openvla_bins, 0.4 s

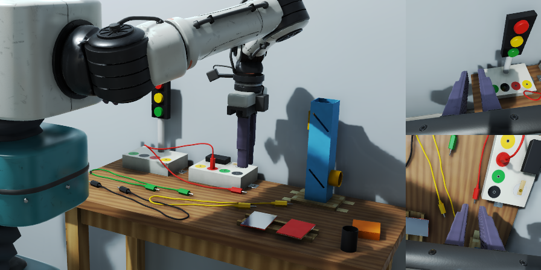R 98 59 1365, -2 97 25, 44 -22 87, 20. L -239 -96 1532, 36 46 81, 87 15 -47, 20. Base. Camera 493, 2 -97 -26

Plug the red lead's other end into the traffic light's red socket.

128 136 132 128 135 130 40 128 128 128 128 128 128 39 128 128 128
